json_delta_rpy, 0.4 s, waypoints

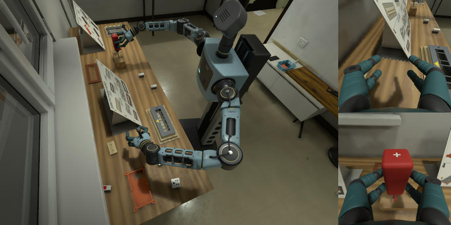R 645 -485 209, 87 24 -43, 27 -96 2, 35, tips 19 -23 129, 19 27 131, -19 27 131, -19 -24 130. L 520 262 149, 36 -77 -53, -91 -42 0, 57, tips 19 37 131, 19 -37 131, -19 -38 131, -19 37 131. Base. Camera 462 680 933, -15 -56 -81, -99 13 9

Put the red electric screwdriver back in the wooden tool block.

{"right": {"position": {"x": -1.1, "y": -0.9, "z": -40.5}, "rotation": {"roll": -0.3, "pitch": 0.0, "yaw": 0.2}, "grip": 0.18, "thumb": {"thumb_x": -0.1, "thumb_y": 30.2, "thumb_z": -14.1}, "index": {"index_x": 0.0, "index_y": -50.0, "index_z": -31.0}, "middle": {"middle_x": 0.0, "middle_y": -49.8, "middle_z": -32.0}, "ring": {"ring_x": 0.0, "ring_y": 44.5, "ring_z": -27.2}}, "left": {"thumb": {"thumb_x": 0.0, "thumb_y": 0.2, "thumb_z": 0.0}, "index": {"index_x": 0.0, "index_y": -0.3, "index_z": 0.0}, "middle": {"middle_x": 0.0, "middle_y": -0.2, "middle_z": 0.1}, "ring": {"ring_x": 0.0, "ring_y": 0.3, "ring_z": 0.0}}}
